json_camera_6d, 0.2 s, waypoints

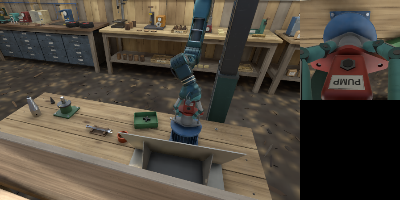R 178 61 791, 2 82 57, -68 -40 61, 67, tips 0 -37 151, 31 18 151, -45 26 152. Base. Camera 692, -1 -83 -56
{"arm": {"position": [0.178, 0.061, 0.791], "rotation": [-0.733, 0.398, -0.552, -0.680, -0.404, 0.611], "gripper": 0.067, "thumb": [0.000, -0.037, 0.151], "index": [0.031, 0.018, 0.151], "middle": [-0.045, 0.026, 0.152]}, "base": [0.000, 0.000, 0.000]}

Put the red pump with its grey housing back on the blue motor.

{"arm": {"position": [0.179, 0.059, 0.790], "rotation": [-0.742, 0.393, -0.544, -0.670, -0.409, 0.619], "gripper": 0.052, "thumb": [-0.001, -0.018, 0.144], "index": [-0.005, 0.014, 0.136], "middle": [0.005, 0.000, 0.128]}, "base": [0.000, 0.000, -0.001]}
